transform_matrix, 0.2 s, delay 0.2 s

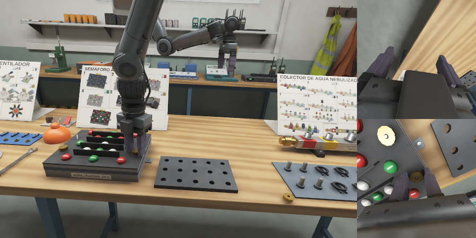R -58 -435 69, 0 0 -100, 75 -67 0, 34. L 461 -50 271, 0 0 -100, 0 -100 0, 94. Base. Camera -104 -979 399, 30 88 -38, 95 -30 4
right matrix: 0.666 0.746 0.003 -0.058 0.746 -0.666 -0.001 -0.435 0.001 0.003 -1.000 0.069; gripper: 0.034
left matrix: 1.000 0.000 0.000 0.461 0.000 -1.000 0.000 -0.050 0.000 0.000 -1.000 0.271; gripper: 0.094
base: 0.000 0.000 0.000

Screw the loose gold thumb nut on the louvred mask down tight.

right matrix: 0.656 0.755 0.003 -0.059 0.755 -0.656 -0.001 -0.435 0.001 0.003 -1.000 0.070; gripper: 0.000
